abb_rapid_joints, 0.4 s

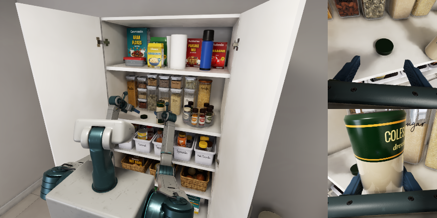R joints 63 -20 69 -158 59 -25, 863 75 1417, 77 61 -18, 62 -79 0, 63. L joints 67 10 83 -154 97 -11, 812 272 1423, 77 -27 -59, -32 -95 0, 86. Torso joints 885. Camera -310 -303 1903, 90 26 -35, 29 -96 2
T_ROB_R: MoveAbsJ [62.8,-19.6,69.3,-158.3,59.0,-24.7], vmax, fine, tool0;
T_ROB_R: g_MoveTo 62.9;
T_ROB_L: MoveAbsJ [67.1,10.3,82.7,-154.4,97.3,-10.6], vmax, fine, tool0;
T_ROB_L: g_MoveTo 86.0;
Set_torso [885.0];

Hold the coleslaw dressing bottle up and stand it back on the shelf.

T_ROB_R: MoveAbsJ [62.8,-19.4,74.9,-159.5,63.8,-21.8], vmax, fine, tool0;
T_ROB_R: g_MoveTo 52.7;
T_ROB_L: MoveAbsJ [67.1,10.3,83.3,-154.4,97.7,-10.4], vmax, fine, tool0;
